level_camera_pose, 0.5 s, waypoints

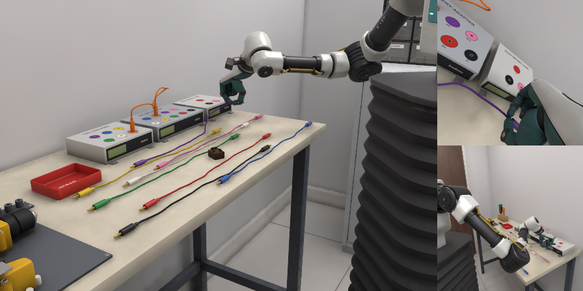R 42 339 1358, 7 99 11, -70 -3 71, 0, tips 18 34 107, 19 51 108, 7 45 64, -10 42 57, -21 41 52. Base. Camera 390, 0 33 94, 100 1 0
R511585589507599511430497571000t500500500i500500500m500500500r500500500l500500500 B500500500

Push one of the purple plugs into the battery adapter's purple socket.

R480572580464590475442499582000t500505497i501494496m500499501
